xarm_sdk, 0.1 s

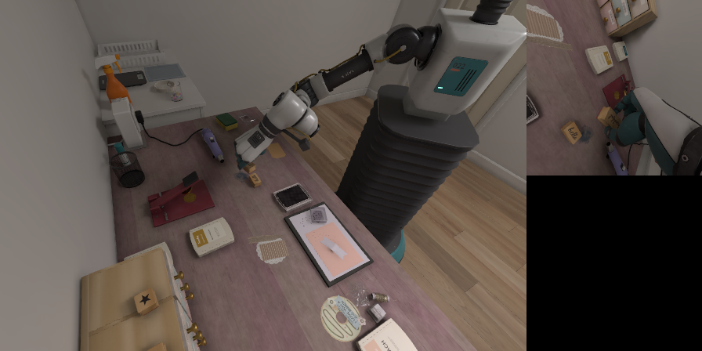R 418 -546 129, -29 -33 -90, 88 -46 -12, 12, tips 15 28 124, 15 67 125, 7 44 64, -10 42 57, -22 41 53. Camera 930 -350 635, -68 -18 -71, -31 95 5
arm.set_servo_cartesian([418.2, -545.7, 128.8, -172.3, 25.1, 66.0])
arm.set_gripper_position(110)
arm.move_thumb(15.3, 28.4, 124.3)
arm.move_index(15.3, 67.2, 125.1)
arm.move_middle(6.6, 44.4, 64.3)
arm.move_ring(-9.9, 42.3, 57.2)
arm.move_little(-21.7, 40.8, 52.7)

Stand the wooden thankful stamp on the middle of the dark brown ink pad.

arm.set_servo_cartesian([412.1, -494.1, 108.1, -172.3, 25.0, 68.5])
arm.set_gripper_position(0)
arm.move_thumb(15.4, 35.8, 122.7)
arm.move_index(16.2, 59.5, 123.3)
arm.move_middle(6.6, 44.5, 64.3)
arm.move_ring(-10.0, 42.6, 57.1)
arm.move_little(-21.2, 40.7, 53.3)
